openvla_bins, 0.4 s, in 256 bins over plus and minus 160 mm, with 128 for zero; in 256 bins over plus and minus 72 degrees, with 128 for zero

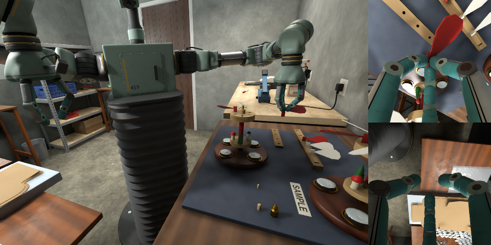R -335 -15 411, 6 94 35, -72 28 -63, 31, tips 0 -23 146, 20 12 147, -20 12 146. L 372 -54 608, 7 94 34, 80 16 -58, 2, tips 0 9 146, 9 -5 147, -7 -3 146. Base. Camera 352, -6 -94 -35

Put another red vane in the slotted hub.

128 128 128 128 128 128 55 128 128 128 128 128 128 128 128 128 52 110 93 127 108 120 0 128 128 128 128 128 128 127 127 128 128 128 128
